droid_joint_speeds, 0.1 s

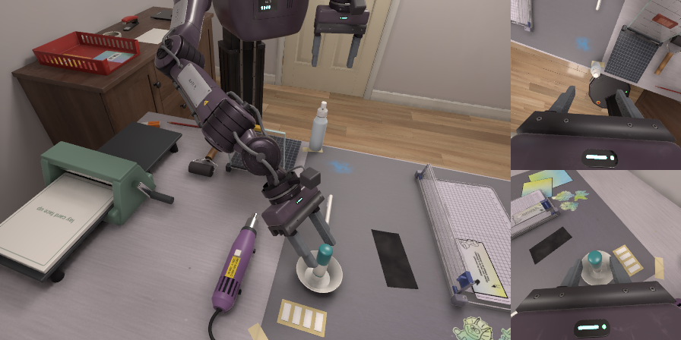R joints 58 31 -40 45 -45 -18 49, 787 -285 87, 67 25 -70, 34 -94 0, 51. L joints 132 6 -113 94 -69 40 147, 449 -24 271, 0 0 -100, -50 -87 0, 77. Torso joints 689. Camera 995 -544 564, -64 36 -67, 47 88 2

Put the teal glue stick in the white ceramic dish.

[-0.14, 0.46, 0.16, 0.90, -0.40, -0.20, 0.55, 0.30, -0.02, 0.01, -0.01, 0.00, 0.01, -0.01, 0.00, 0.30, 0.006]
